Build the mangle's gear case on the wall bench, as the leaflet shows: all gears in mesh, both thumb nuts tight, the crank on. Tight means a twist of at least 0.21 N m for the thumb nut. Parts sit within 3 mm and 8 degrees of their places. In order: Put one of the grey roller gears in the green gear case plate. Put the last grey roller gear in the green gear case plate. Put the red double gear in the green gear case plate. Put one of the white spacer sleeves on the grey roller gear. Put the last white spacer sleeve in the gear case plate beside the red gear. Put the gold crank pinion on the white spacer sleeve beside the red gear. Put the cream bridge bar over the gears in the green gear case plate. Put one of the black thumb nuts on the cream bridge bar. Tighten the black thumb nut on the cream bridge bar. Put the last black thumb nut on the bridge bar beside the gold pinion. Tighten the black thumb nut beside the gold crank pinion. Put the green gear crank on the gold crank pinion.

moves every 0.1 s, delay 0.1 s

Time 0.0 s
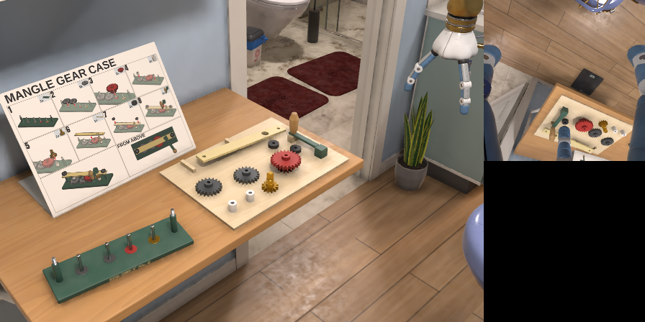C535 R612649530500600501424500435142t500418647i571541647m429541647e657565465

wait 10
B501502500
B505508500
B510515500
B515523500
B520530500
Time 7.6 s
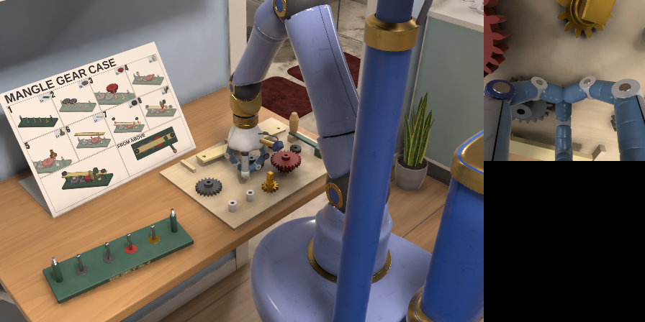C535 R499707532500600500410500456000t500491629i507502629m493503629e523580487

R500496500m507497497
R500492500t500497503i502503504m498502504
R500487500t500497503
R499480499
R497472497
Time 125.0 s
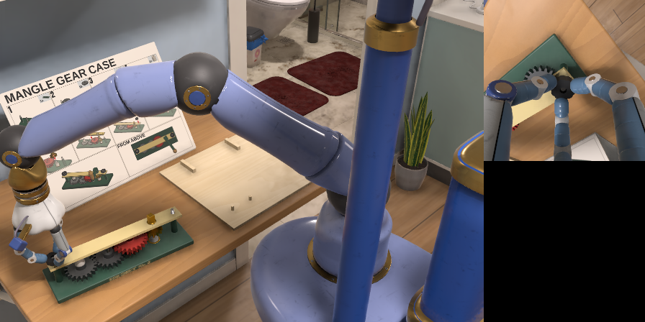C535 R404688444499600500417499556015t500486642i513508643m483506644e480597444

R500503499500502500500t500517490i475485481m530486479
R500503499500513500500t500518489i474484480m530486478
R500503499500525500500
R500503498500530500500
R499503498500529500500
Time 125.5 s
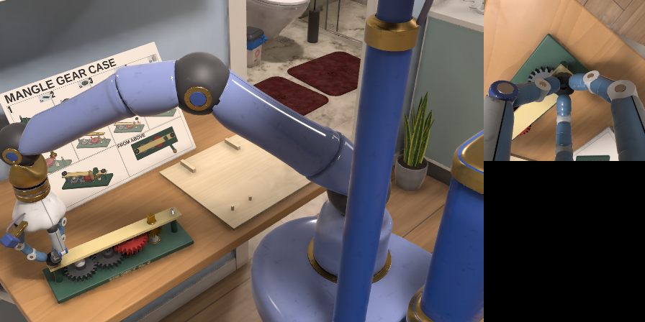C535 R404688445499600501440499580015t500486643i515506644m486508644e480597442

R499503498499526500500
R499503497499522500500
R499503497500514500500
hold
hold
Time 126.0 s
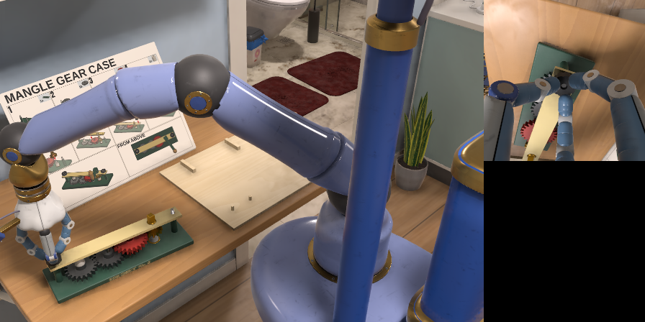C535 R404688445499600501461499592016t500486643i516505644m486510644e480597440

Ri471487479
Rt500511494i479491487m520487486
Rt500498500i495501497m504496497
Rt500488504i507508502m491503502
Rt500486504i509509503m489504502
Rt500483505i511509504m488505503
Rt500491502i505504501m489504502
Rt500499500m495502501
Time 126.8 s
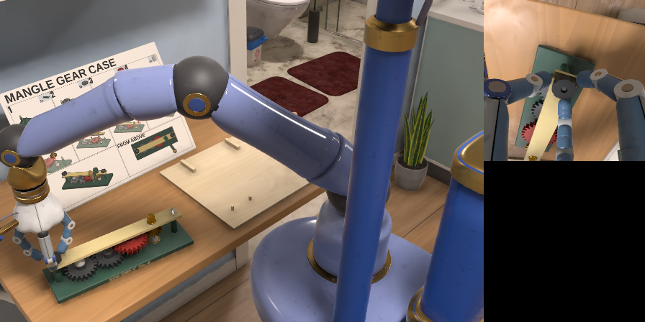C535 R404688444499600500462499592040t500471647i524514647m476514646e480597440

R500498500m501500500
R500495500i500499500m503499500
R501490501
R506485505500499500500
R513482512500498500500t500502500i499500500m502499500
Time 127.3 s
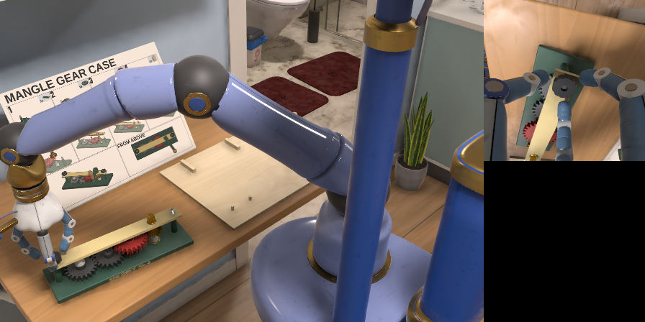C535 R404686444499600500462499593041t500471646i524514646m475514647e482595440

R526486523500495500500t500504499i495497499m506497498
R537491534500492499500t500501500i499500500m501499500
R544496541500490499500
R546499543500489499500
R547501543500489499500
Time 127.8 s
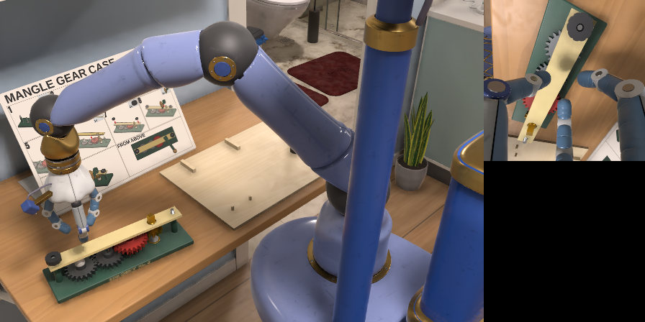C535 R421681460499600500450499587036t500473646i523513646m477513647e496582448

R548501543500489499500
R547502543500489499500
R547502543500489499500
R547502543500489499500
R547502542500490500500
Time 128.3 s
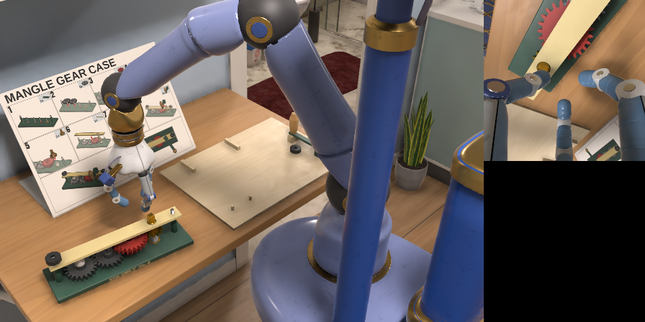C535 R447682482499600500434499575037t500473646i523514646m477513647e511573456

R547502543500490500500
R547502543500489499500
R547502544501489499500
R546502543501490499500
R547502543500489499500e511498510
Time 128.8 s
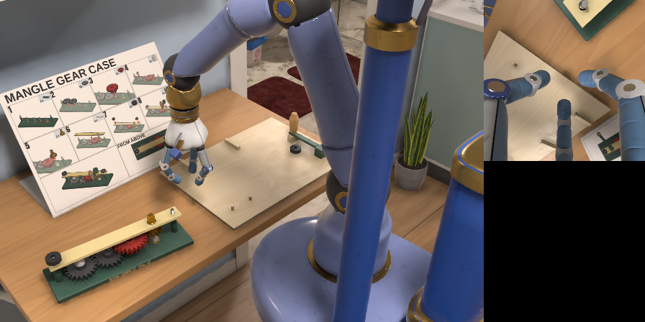C535 R472683504499600500420499560037t500473646i523514646m477513647e522570462

R547502542500489499500
R547503542501489499500
R547503543501489500500
R547502543501490500500
R547502543501490499500
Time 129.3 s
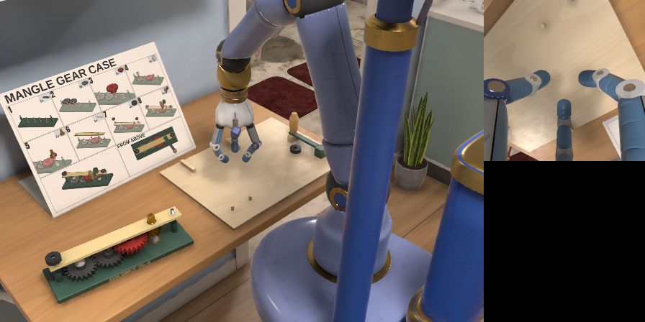C535 R497684526499600500410499543037t500473646i523514646m477513647e527571470

R547502543501489499500
R547502543500489500500
R545502540500490500500
R540502536501491499500
R531501528501492499500
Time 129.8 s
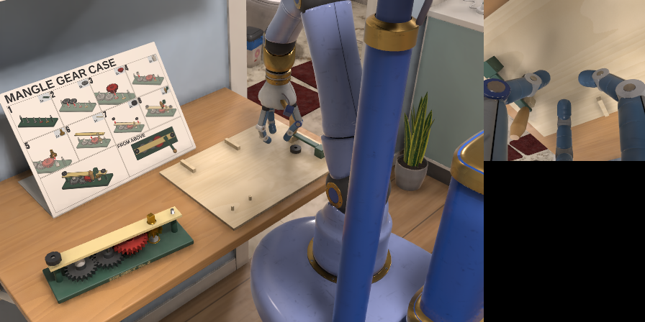C535 R522685547499600499403499526037t500473646i523514646m477513647e532576483

R523501521501494500500
R514501513501497500500
R508500508501498500500
hold
R501500501
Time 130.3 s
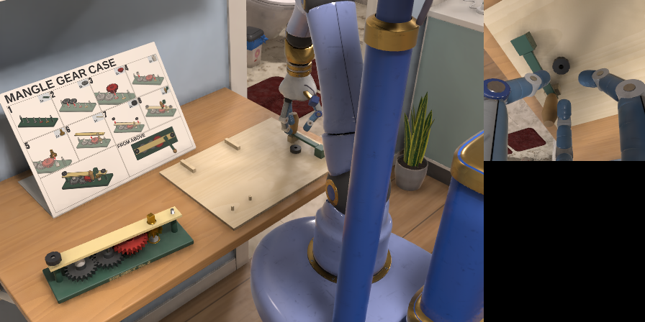C535 R532686555499600500402499518037t500473646i523514646m477513647e534578488

hold
hold
R498509499501502497500t500499500i501500500m499501500
R497520499502503495500
R496528499503503494500
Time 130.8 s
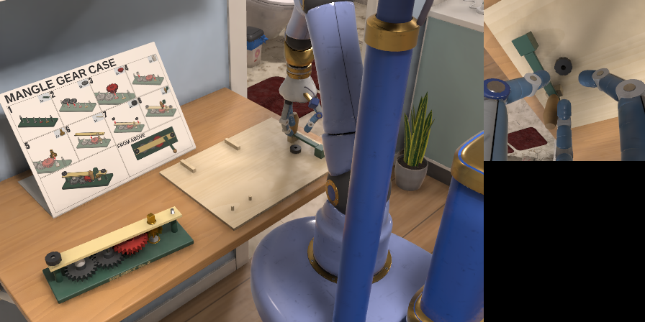C535 R531690555503600501402503520039t500472646i524514646m476514647e532579489

R498530500503503495500
R500526500502502496500
R501521501t500502500i498499500m503498500
R501514501t500508500i493496500m508496500
R501509501t500512500i490495500m511494500
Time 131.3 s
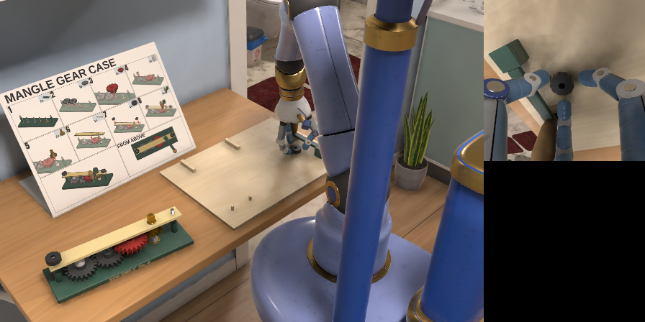C535 R531702556509600504403508523034t500475646i522513646m478513647e528584495

Rt500506500i495497500m504497499
R500501500t500502498i496498498m504497497
Rt500504497i493496496m508495495
Rt500507496i491495494m511494494
Ri491495495
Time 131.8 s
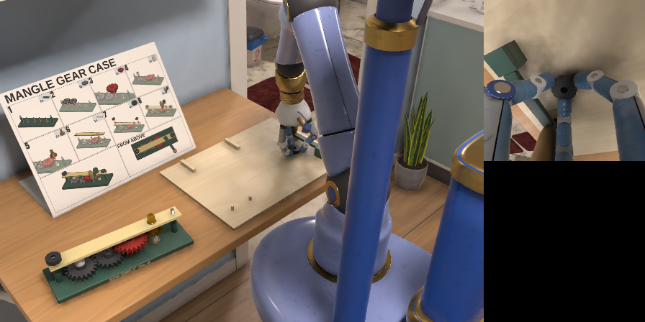C535 R531703556509600504403508523025t500479646i518510646m482510646e528584495

hold
hold
R500499500t500507497i491495496
R499494499m510494495
R498487498t500508497i490495496e498493491
R495477495m511493495e499489484
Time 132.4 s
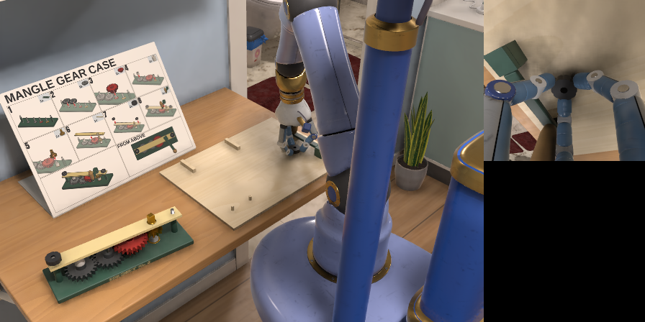C535 R531702556508600504403507523024t500480646i518510645m483510646e527583493

R492470493e501486480
R492472492500500500500i489494495e502487481
R492480492e501490485
R494487494e500494490
R496492497
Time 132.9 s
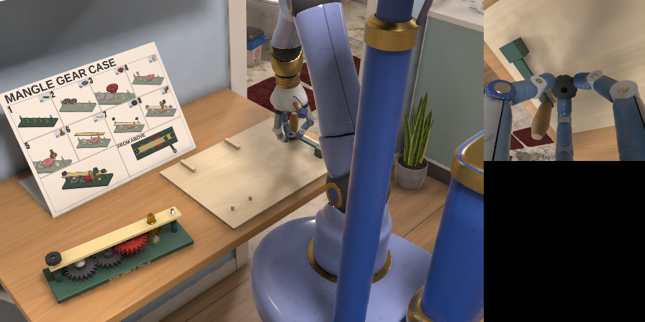C535 R527689552508600504403507523024t500480646i518510645m483510646e528577485

R498496499
hold
hold
hold
R494494493499493500500
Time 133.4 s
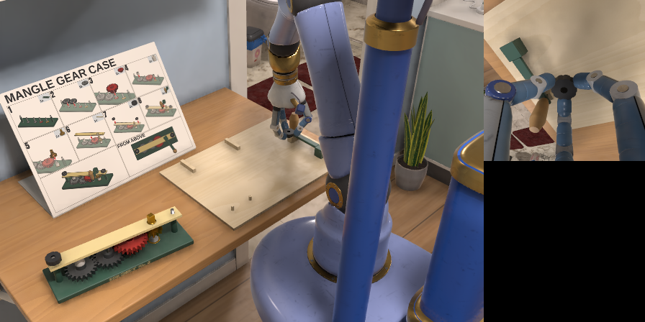C535 R526688552508600504403507523024t500480646i518510645m483510646e528577484

R487489485499485500500
R476489473498473500500
R467492463496462500500
R461495457495455500500
R459497456496453500500
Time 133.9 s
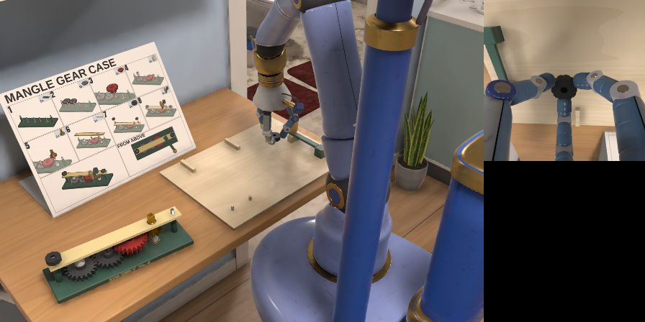C535 R512683537506600503405507468024t500480646i518510645m483510646e530572474

R458499455496453500500
R458500454496452500500
R459500455496452501500
R459500455496453501500
R458500455497453501500
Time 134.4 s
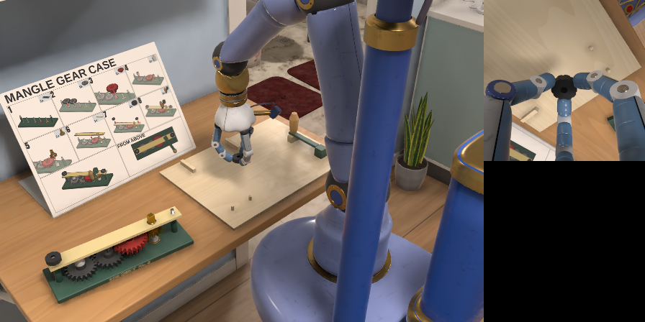C535 R488683511504600502472503404024t500480646i518510645m483510646e529569465

R458500455497453501500
R458499454497452502500
R458499455497452502500
R461500458497455502500
R465500463498461502500
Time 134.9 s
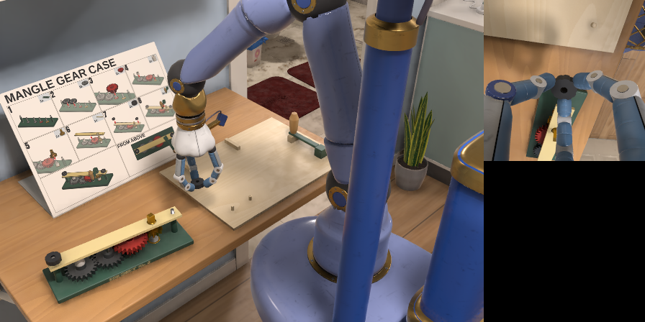C535 R468683490502600501548500412024t500480646i518510645m483510646e524570463

R473500471499470502500
R481500479499478501500
R487500487499486501500
R492500492499492501500
hold
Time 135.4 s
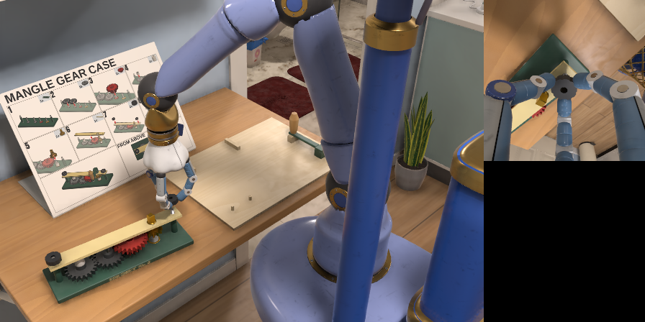C535 R458683480500600500577500436024t500480646i518510645m483510646e520571464

hold
R500499500500500500500
hold
R500500500500500501500
R503504500501500504500
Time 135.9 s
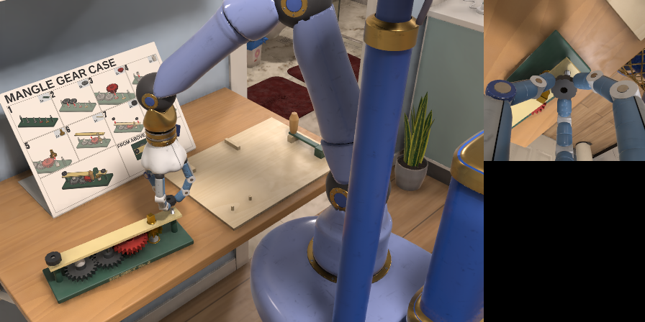C535 R457683479499600500578501437024t500480646i518510645m483510646e520571464

R505508500503500507500t500509496
R504509500
R502509500501500502500
R501509500
R500506500
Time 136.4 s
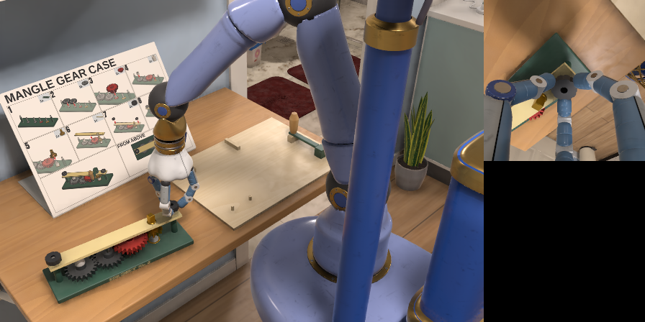C535 R459688479493600503577507437024t500480646i518510645m483510646e521570463

R500503500
hold
hold
R500501500498525500500
R499501500496549500500
R499501500496560499500
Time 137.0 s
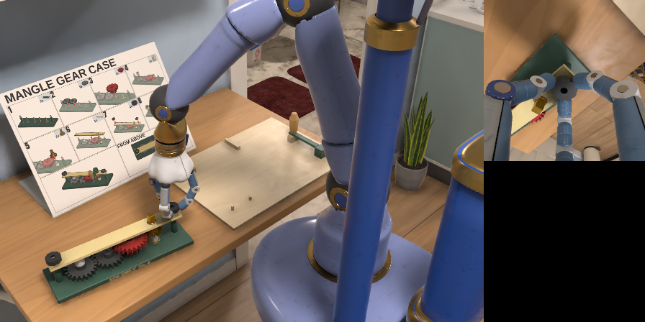C535 R459688479493600503561506421024t500480645i518509645m483510646e520571462

R499500500496561498500
R499500500497561498500
R500500500497560499500e493501491
R499499500497560499500
R499499500498560498500
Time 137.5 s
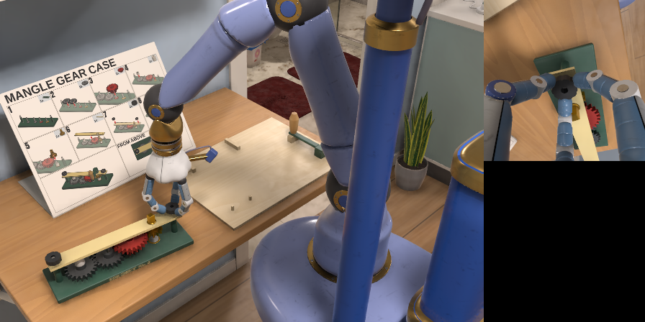C535 R459688479497600501447499415024t500480645i518509646m483511646e517571458

R499499500498561498500
R499499500499560498500i487495494m509492495
R499499500500560499500
R499499500500560500500
R500499500500560500500
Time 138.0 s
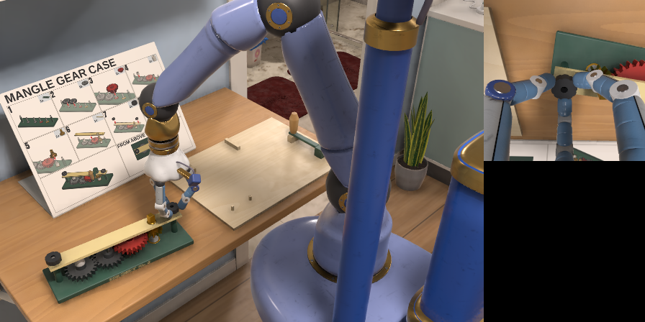C535 R458688480500600500400500498024t500479646i518509646m483510646e514572455

R500499500500560500500
R499499500500560500500
R499499500500561500500
R499499499500561500500
R500499499500560500500e497501488
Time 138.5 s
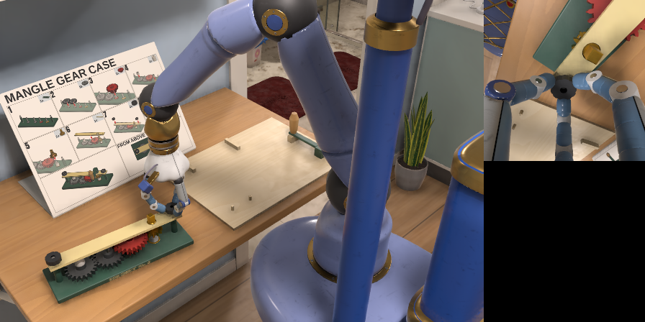C535 R458688480500600500454500589024t500479645i517510646m482509646e512572451

R500499500501559500500i490494494m512493494
R499499500501560500500
R499499500500560500500
R499499499500561500500
R499499499500560500500
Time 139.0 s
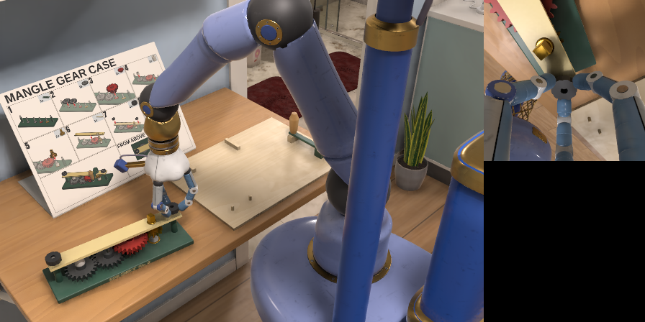C535 R459688480500600499558500581024t500480645i517510645m482510646e510573446

R499499500501560500500t500506498i492495496m509494496
R499499500501561500500t500501500i497498499m503497499
R499499499500556500500t500499500i499500500m499500500
R499499500500536500500t500498500i500500499m498500500
Rt500497500i500500499m497500500
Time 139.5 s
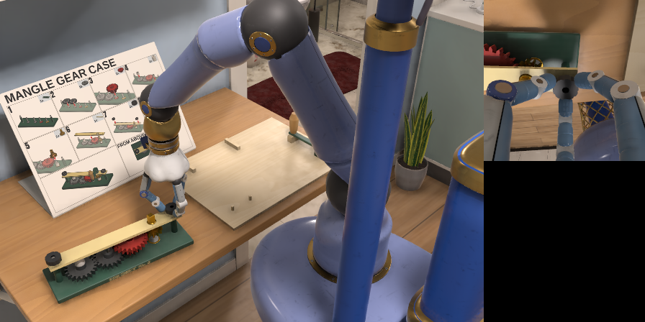C535 R458688480500600500600500491027t500480646i520511647m482512647e508574440

R500500500500502500500i500501499
hold
R501500500500496500500
R501499500500476500500
R501498500500454500500
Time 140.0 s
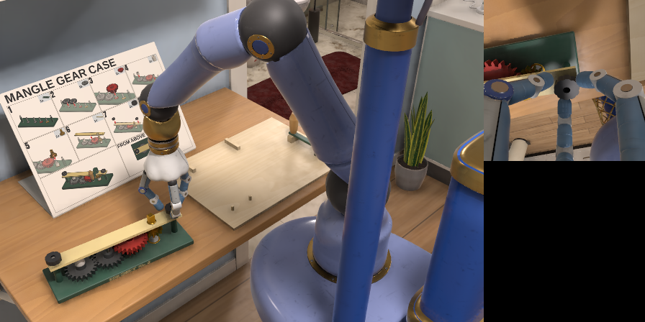C535 R458688480500600500600500492031t500477646i520512646m480512647e508574441

R500497500500442500500
R500497500500440500500
R500498500500440500500
R500499500500440500500t500499500i501500500m499501500
R500500500500440500500e503499507
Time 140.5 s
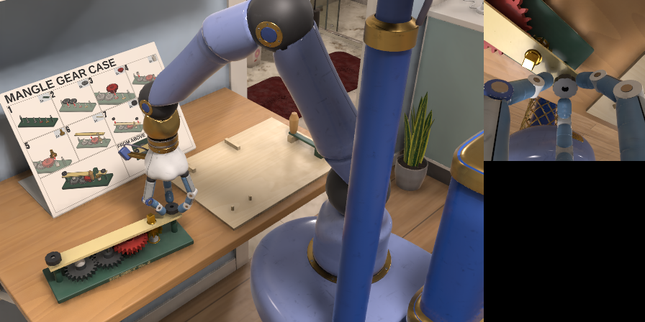C535 R458687479500600500547500588031t500477646i520512646m479512647e512572447

R501500500499441500500
R501500500499441500500
R500500501500440501500t500499501m499500500
R500500500500440501500t500498501i501501501
R500500500500440500500
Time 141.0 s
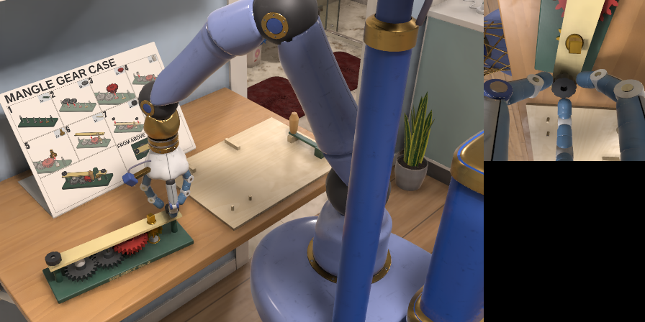C535 R458687479500600500443500582033t500475646i521512646m478513647e514572451

R500500500500440500500i501501501
R500500501499441500500i501500500
R500499501499440500500
R500500500500440500500
R500500500500441500500
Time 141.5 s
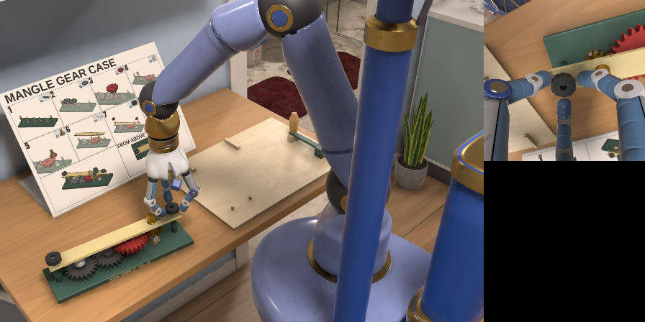C535 R458687480500600500400500498035t500475647i522513646m478513647e515571456

R501500500500440500500
R500500500500440500500e502500504
R500500500500441500500
R500500500500440500500
R501500500499441501500
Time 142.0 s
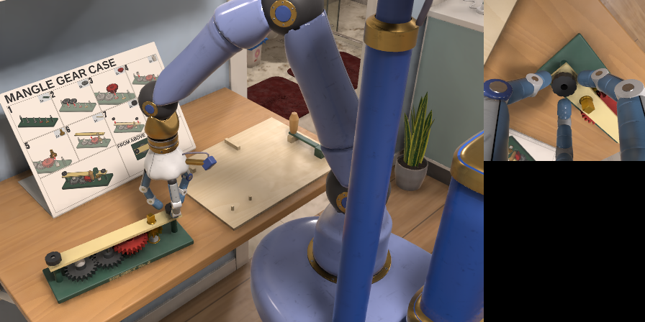C535 R458687479500600500456500410035t500475647i522513646m478513647e516572459

R501500500499441500500
R500501500500440500500t500503500i498499500m503498500
R500502500500440501500t500505500i496498500m505497500
R500502500500444501500t500505500
R500501500500460500500t500505500i496498500m505497500
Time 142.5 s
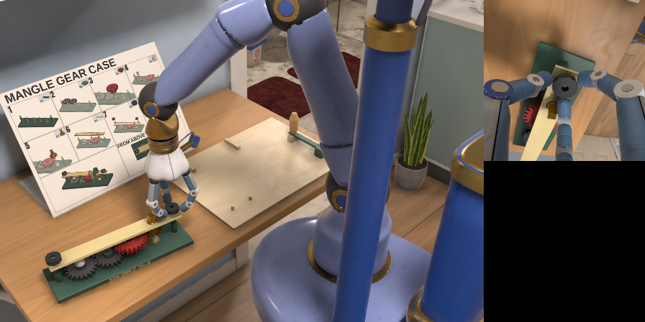C535 R458688479500600500567500426028t500478647i520511646m481511647e518572464

R500500500500482500500t500500499i499499500m501500500
R500500500500516500500t500504498i495496498m507498497
R500500500500545500500t500508496i490493495m512495494
R500500500500559500500t500511496i486492493m515492492
R500500500500560500500i485494493m513491493
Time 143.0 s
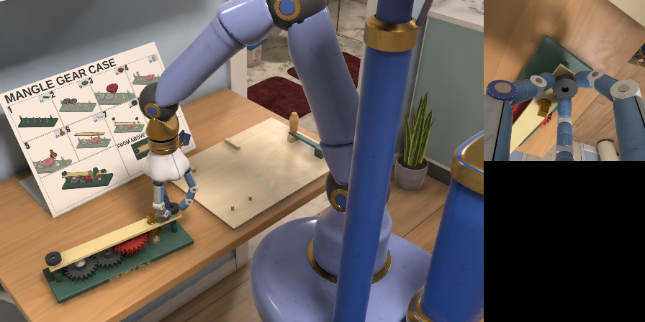C535 R458688479500600500536500407025t500480646i520509646m484511646e517572463

R500500500500561500500e495499489
R500500500500560499500m511491494
R500499500500560499500
R500500500500560500500i485496494
R500500499500561500500
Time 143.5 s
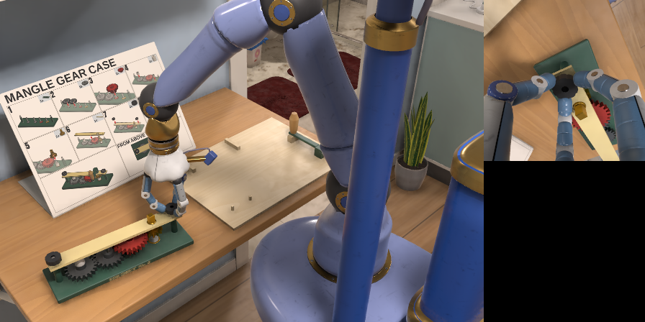C535 R458688480500600500441500419024t500480646i519509646m484510646e515572458

R500499499500561499500
R499500499500561499500
R499500499500561500500
R499500500500560500500
R499500500500560500500
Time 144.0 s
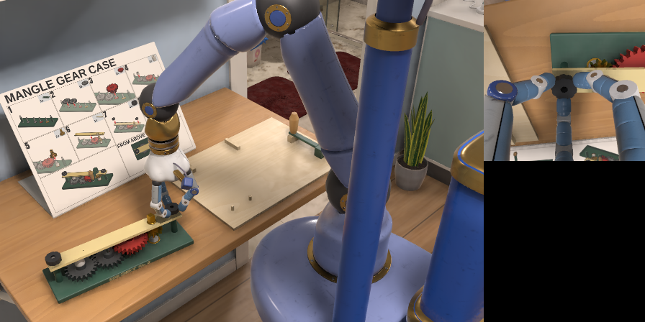C535 R459688480500600500402500518024t500480646i518510646m483509646e514572454

R499500500501561500500
R499500499501561500500
R499500500500561500500e495501488
R499500500500560500500
R499500500500561500500
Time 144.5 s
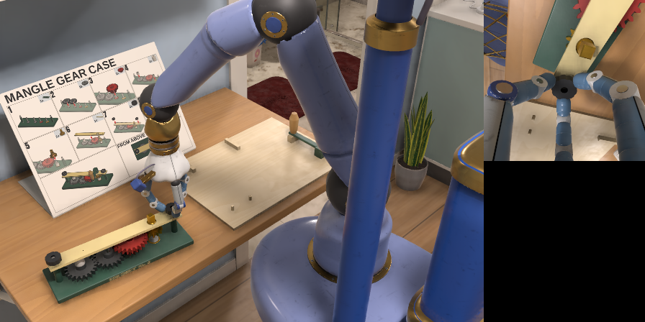C535 R459688480500600500473500596024t500480646i517510646m482509646e511572449

R499500500500560500500
R499500500500561500500
R499499500501560500500
R499499500501560500500
R499500500500561500500t500507497i491495496m510493495
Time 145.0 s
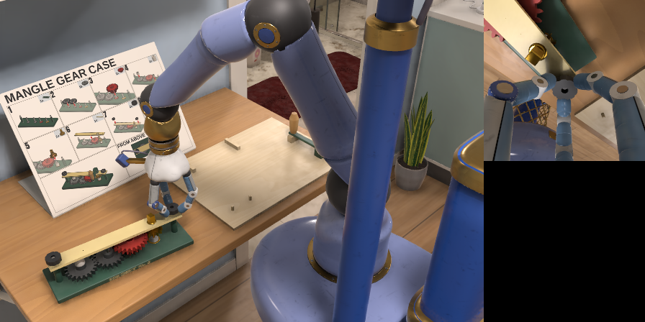C535 R459688480500600500574500567024t500481646i517511646m482510647e509573444

R499500500500560500500t500502499i497498498m504497498
R499500499500557499500t500499500i500500499m499500500e493505484
R499500499500536499500t500498500i500501500
R500500500500514500500t500497500i500501500m498500500
Rt500497500i500501500m497501500
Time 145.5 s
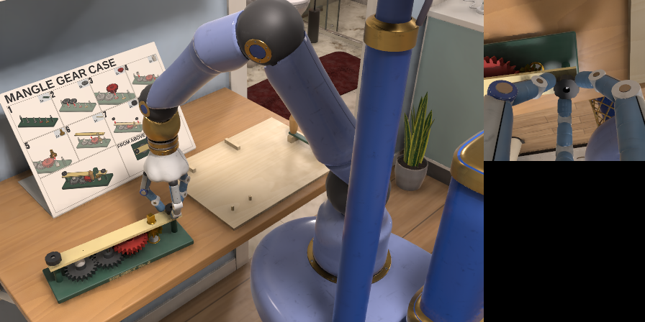C535 R458688480500600500599500486028t500480646i521512647m481511647e507575439

Rt500496500i501501499m496502500
Rm497501500
R500499500500489500500
R500498500500466500500
R500497500500448500500t500499500i501500501m500501500
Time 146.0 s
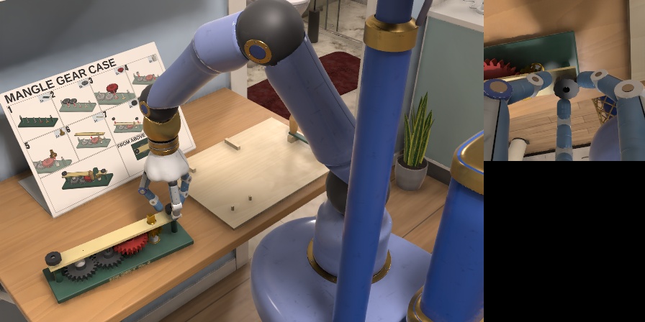C535 R458688479500600500600500498034t500475646i521513646m477512647e508574440

R500497501500441500500
R500498501500439501500
R501499500500440501500
R501500500500440500500
R500500500500441500500
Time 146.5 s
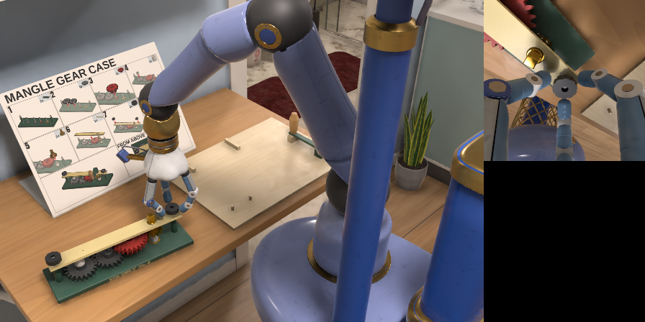C535 R458687479500600500548500588036t500474646i522513647m477513647e511572446

R500500500500441500500
R501500500500441500500
R500500500499440500500
R500499500499441500500
R500499501500440500500
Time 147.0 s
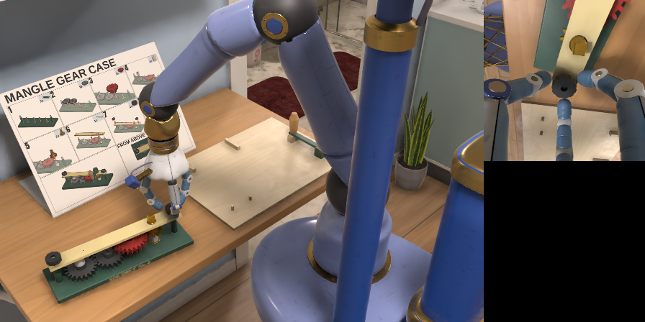C535 R458687479500600500445500583036t500474646i522513647m477513647e513572451

R500500500500440500500
R500500500499440500500
R500500500499441500500e502499505
R500500500500441501500
R500500500500441500500
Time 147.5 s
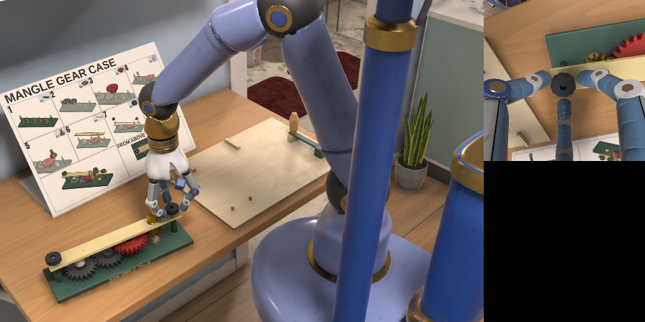C535 R458687479500600500401500490036t500474646i522513647m477513647e515571455

R501500501500440500500
R501500500500440500500
R500500500500440500500
R500499500500441500500
R500500500499441500500
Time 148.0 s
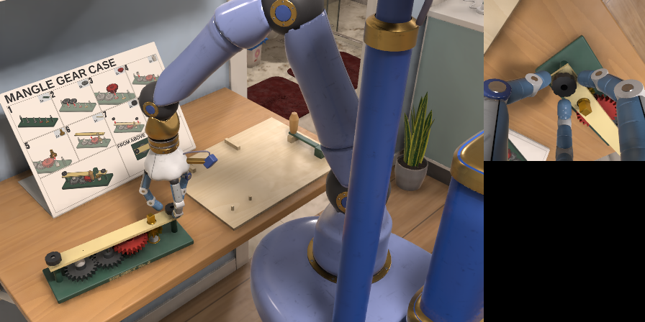C535 R458687479500600500464500407036t500474646i522513647m477513647e516572459

R500501500499440500500
R500502501500441501500t500504500i496497500m505497500
R500502500500440501500
R501502500500448500500t500504501i495497500m505497500
R500501500500467500500t500504501i499500500m505497500e500500502
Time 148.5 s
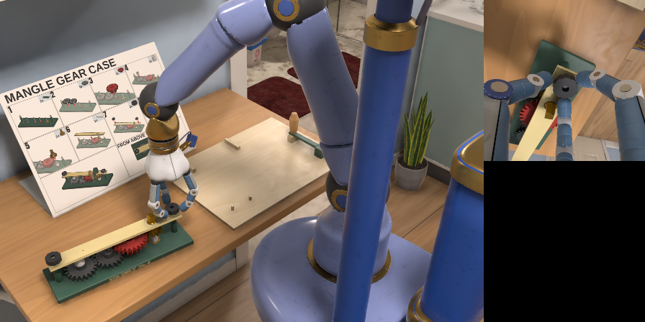C535 R458688479500600500566500425029t500478646i520511647m481511647e518572464

R500500500500496500500t500505500m501500499
R500500500500529500500t500503498i495497497m506497497
R500500500500552500500t500506496i489493495m510494495
R500500500500560500500t500510494i484491492m514491492
R500500500500561500500t500510496m513491493
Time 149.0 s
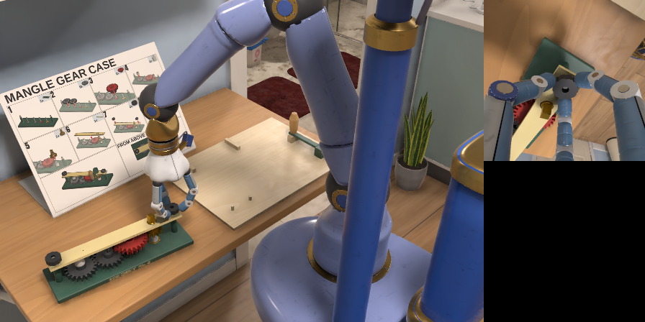C535 R458688479500600500538500407025t500480646i519510646m483510646e516572461

R500499500500561500500i485493493
R500499500500562499500m512492494
R500499500500561499500
R500499500500560500500t500510495
R500499500501561500500
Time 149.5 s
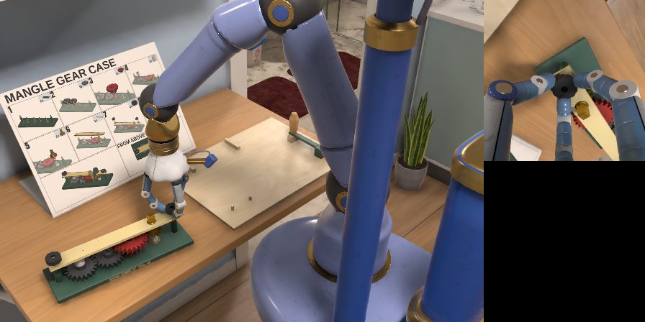C535 R458688480500600500434500425024t500480646i518510646m483509646e515572458

R500499500500560499500
R499499500500561500500e496501489
R500499500500560500500
R500499499500561500500
R500499499500561500500
